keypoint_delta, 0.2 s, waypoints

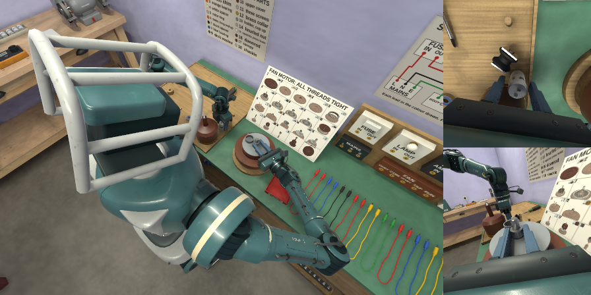R 137 796 497, -51 7 86, 86 0 51, 25. L -23 877 670, -1 100 0, 57 1 -82, 50. Base. Camera 928, -3 85 52, 100 3 0

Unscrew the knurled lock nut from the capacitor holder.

R500499500508503506492502496 L500467501501500497502501498 B499500500
